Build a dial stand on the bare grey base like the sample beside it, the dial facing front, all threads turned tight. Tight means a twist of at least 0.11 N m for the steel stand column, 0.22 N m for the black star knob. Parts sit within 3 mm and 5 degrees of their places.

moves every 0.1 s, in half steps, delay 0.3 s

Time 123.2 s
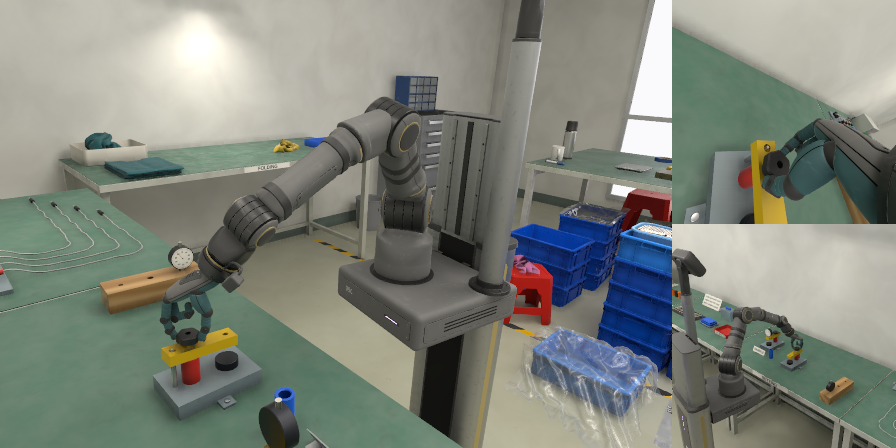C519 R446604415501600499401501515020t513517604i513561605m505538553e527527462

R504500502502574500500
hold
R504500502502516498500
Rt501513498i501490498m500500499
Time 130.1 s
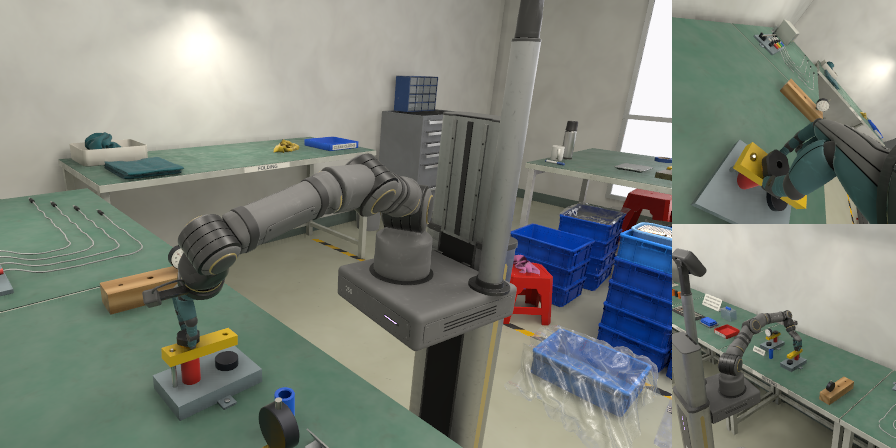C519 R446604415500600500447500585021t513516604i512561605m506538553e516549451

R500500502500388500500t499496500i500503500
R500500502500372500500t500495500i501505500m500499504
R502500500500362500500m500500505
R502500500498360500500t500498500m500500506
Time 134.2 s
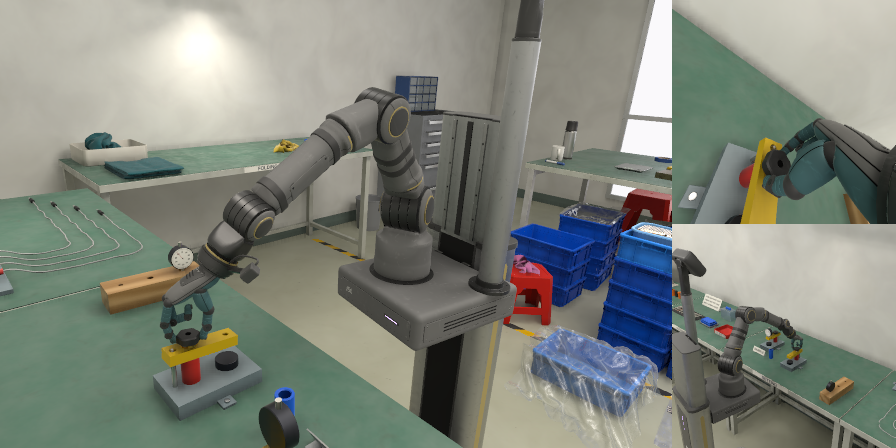C519 R446605415502600498402502480019t513517604i512561605m506537555e524522470

R502498500502624502500
R502498500502606502500
R502498502502572500500
hold
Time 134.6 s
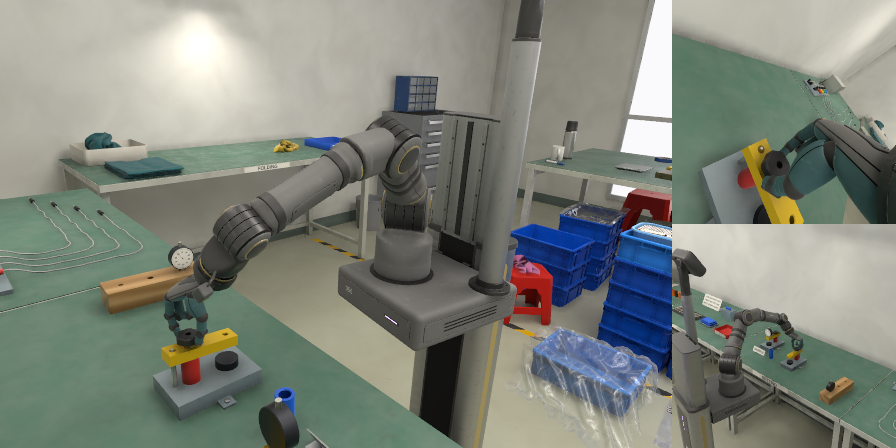C519 R446604415500600499415501552020t513516605i512560605m506537554e525535455

hold
hold
hold
Rt501517496m500501499
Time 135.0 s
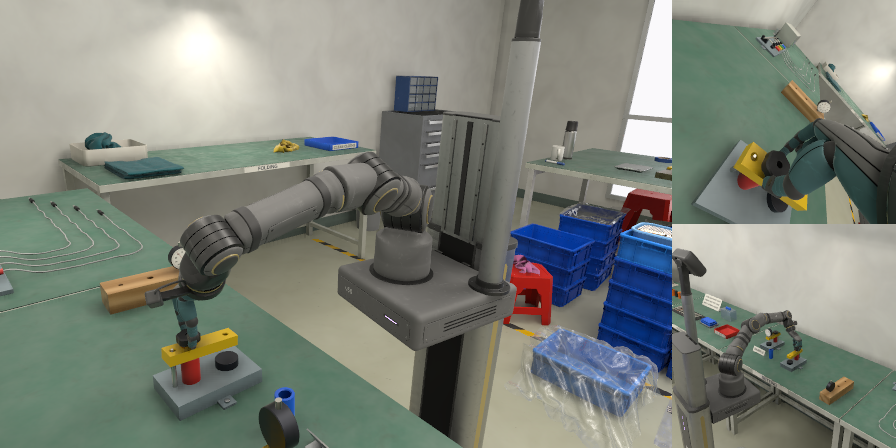C519 R446604415499600500448499585020t513517604i512561605m506537554e517549450

hold
Rt500513498i502488498
R502498502500496500500t500504499i501496499m500499500
R502498502500492500500t500499500i500501500m500499501
R500498502500482500500t500498500
R500498502500468500500t500498500i500501500
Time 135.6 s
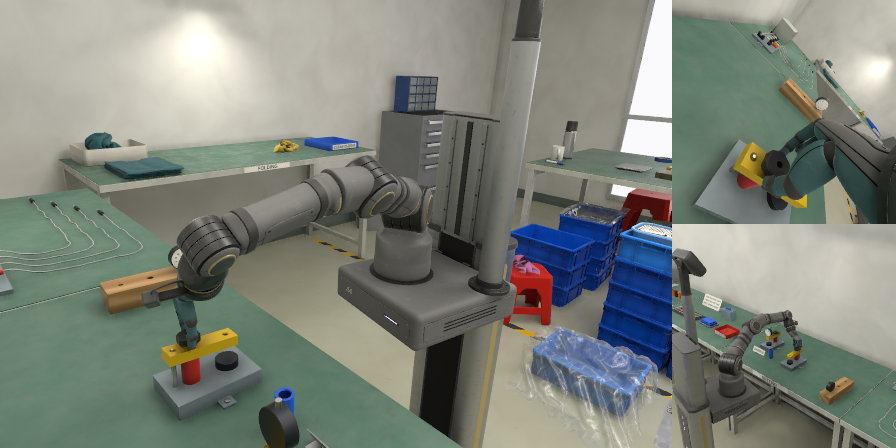C519 R446604415500600500449500586021t513517605i512561605m506538553e516550450

R498498502498442500500t500498500i500502500
R498498500498414500500t500494500i500505500m500500501
R498498502500388500500t500495500i500506500m500499505
R500498500500370500500t499497500i500503500m500500505
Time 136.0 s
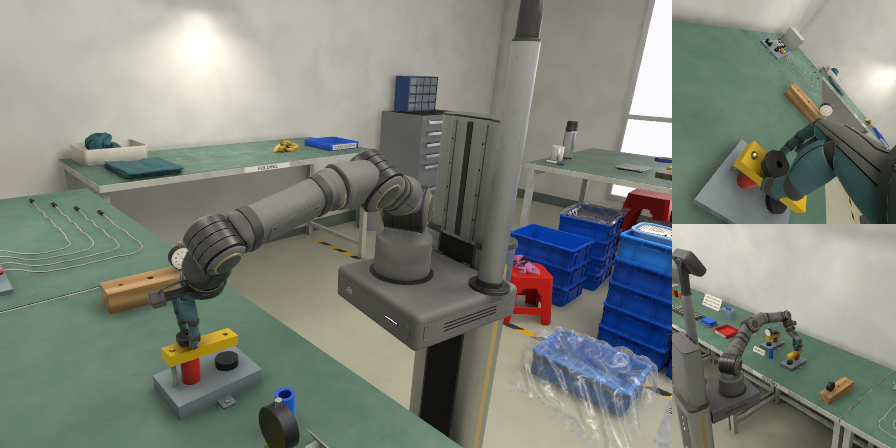C519 R446604416500600500440500580024t513514605i512563605m506537554e518547451

R502500500500362500500m500500505
R502502500498360500500m500500504
R502502500498364500500m500500503
R502500500498368500500m500500502
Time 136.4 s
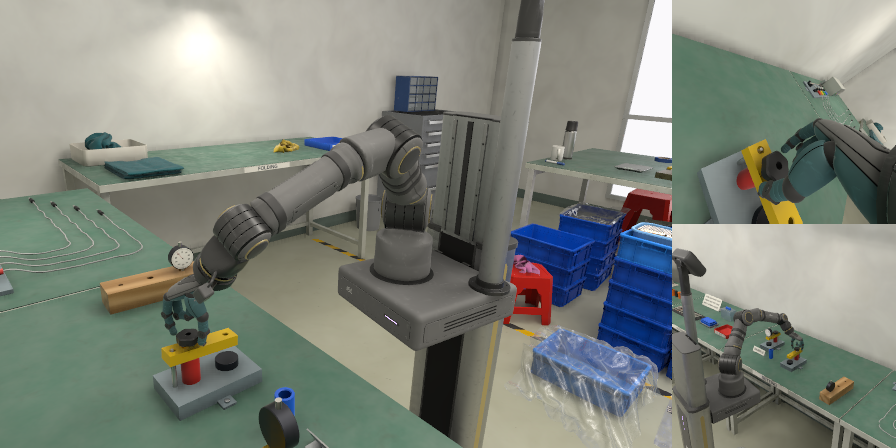C519 R446604415500600500406500534031t513510605i512569605m506537558e526533457

R500498500498374502500
R498496500498380502500
R496494499498382502500
R498494500498376500500i501499500
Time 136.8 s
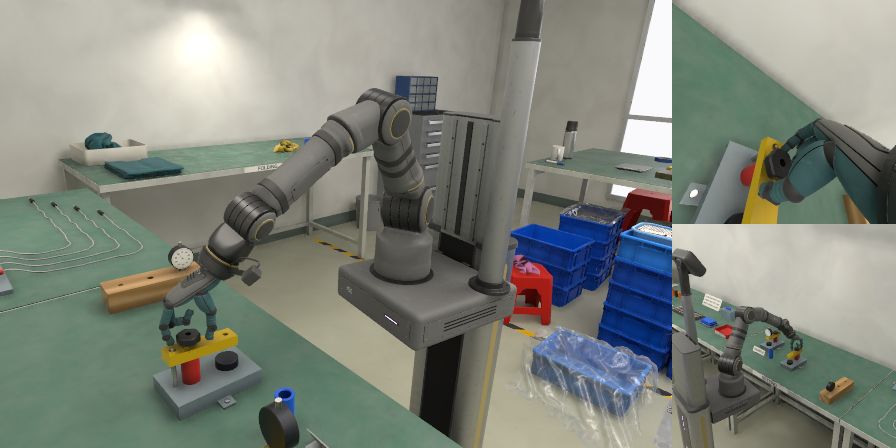C519 R447605415502600501408502462031t512509605i512568605m506537562e523522471

R496492499496368499500
R494488499494360497500
R494488501492362497500
R494492503494374497500
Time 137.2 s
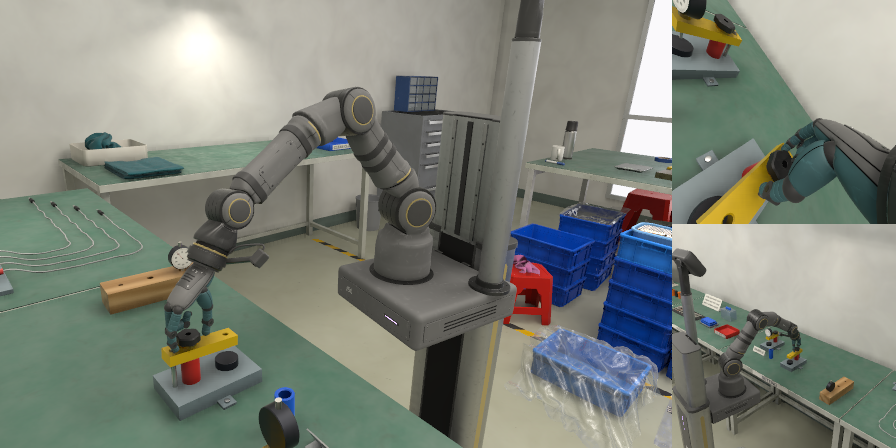C519 R447606415500600503450503414031t512509605i512569605m506537562e508522487

R495498505497398496500
R498500504498434498500
hold
hold
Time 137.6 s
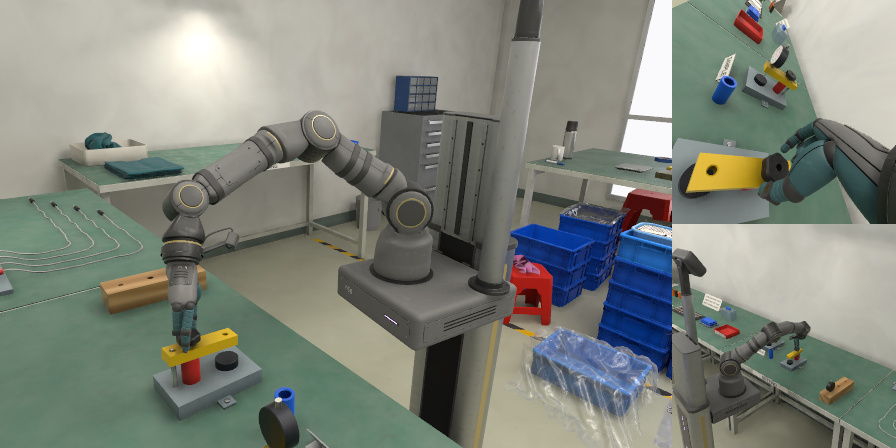C519 R446604415499600501519501402031t512509605i513569605m506537562e491536496

R502500502500496500500
hold
hold
R498498502500504500500t500501500i500499500
